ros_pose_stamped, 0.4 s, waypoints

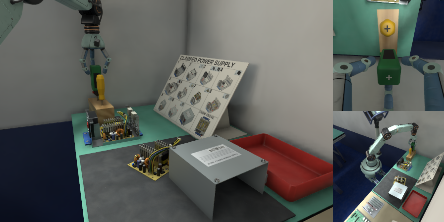R 350 464 201, 0 0 -100, -90 44 0, 60, tips 0 -38 146, 33 19 146, -33 19 146. Base. Camera 247 -522 330, 39 87 -31, 91 -41 1
pose: {position: {x: 0.3504, y: 0.4638, z: 0.2007}, orientation: {x: 0.527, y: -0.850, z: 0.001, w: 0.002}}
gripper: {position: 0.0602}
thumb: {thumb_x: 0.0000, thumb_y: -0.0381, thumb_z: 0.1463}
index: {index_x: 0.0331, index_y: 0.0192, index_z: 0.1462}
middle: {middle_x: -0.0328, middle_y: 0.0190, middle_z: 0.1464}
base: {forward: 0.0000, left: 0.0000, turn_left: 0.000}

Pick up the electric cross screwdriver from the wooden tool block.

pose: {position: {x: 0.3505, y: 0.4639, z: 0.1379}, orientation: {x: 0.527, y: -0.850, z: 0.001, w: 0.001}}
gripper: {position: 0.0581}
thumb: {thumb_x: 0.0000, thumb_y: -0.0371, thumb_z: 0.1470}
index: {index_x: 0.0325, index_y: 0.0183, index_z: 0.1465}
middle: {middle_x: -0.0321, middle_y: 0.0189, middle_z: 0.1468}
base: {forward: 0.0000, left: 0.0001, turn_left: 0.000}
